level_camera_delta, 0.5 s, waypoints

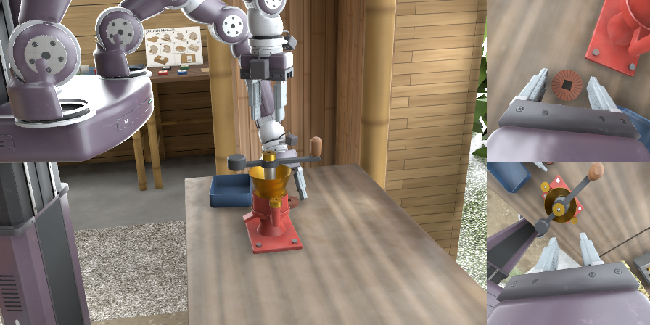R 37 250 958, -1 100 0, 91 0 -42, 42. L 91 532 1157, 18 82 -54, -95 1 -31, 76. Base. Camera 552, -2 35 94, 100 5 0

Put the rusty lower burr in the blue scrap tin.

R500500500 L500500500500500500471 B500500500
